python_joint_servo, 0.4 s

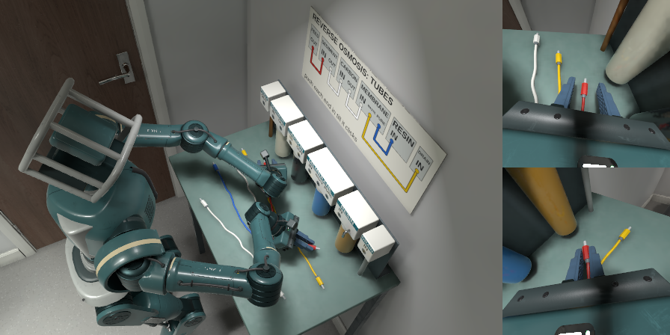R joints 88 36 -116 104 -149 91 123, 550 -262 52, 62 -54 -56, -65 -76 0, 12. L joints 77 -11 -106 43 -134 107 127, 577 90 42, 28 78 -55, 94 -33 0, 41. Torso joints 398. Base. Camera 112 -727 1339, 26 52 -82, 90 -44 0
right.servo_j([1.535, 0.620, -2.033, 1.808, -2.601, 1.591, 2.152])
right.gripper.move(0.012)
left.servo_j([1.346, -0.194, -1.846, 0.747, -2.335, 1.868, 2.209])
left.gripper.move(0.041)
torso.move(0.398)
base.move(0.000, 0.000, 0.000)

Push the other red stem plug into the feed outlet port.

right.servo_j([1.536, 0.621, -2.033, 1.809, -2.601, 1.591, 2.152])
right.gripper.move(0.000)
left.servo_j([1.298, -0.216, -1.871, 0.675, -2.355, 1.805, 2.201])
left.gripper.move(0.025)
